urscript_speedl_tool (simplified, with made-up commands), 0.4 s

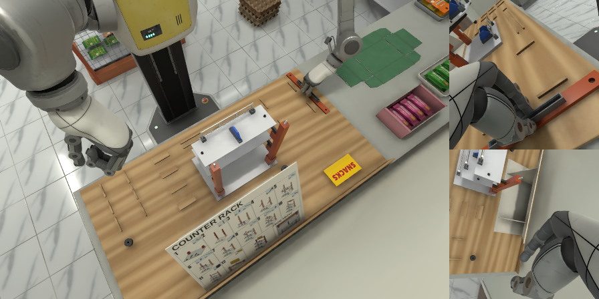R -239 395 140, -55 76 -35, 83 55 -10, 14, tips 15 30 134, 17 72 135, 7 47 81, -11 43 71. L 346 885 652, 0 100 0, 84 0 54, 5, tips 17 -39 134, 23 -60 135, 7 -60 135, -11 -60 132. Base. Camera 1701, -2 92 38, 100 2 0

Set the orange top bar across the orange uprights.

right: speedl(in_tool([0.000, 0.000, 0.000, 0.00, 0.00, 0.00]), a=5)
right: rq_move(222)
right: set_thumb([0.000, 0.000, 0.000])
right: set_index([0.000, 0.000, 0.000])
right: set_middle([0.000, 0.000, 0.000])
right: set_ring([0.000, 0.000, 0.000])
left: speedl(in_tool([-0.034, -0.051, -0.081, -0.01, 0.00, -0.36]), a=5)
left: rq_move(255)
left: set_thumb([0.000, 0.000, 0.000])
left: set_index([0.000, 0.000, 0.000])
left: set_middle([0.000, 0.000, 0.000])
left: set_ring([0.000, 0.000, 0.000])
set_base([0.000, 0.000, 0.000])
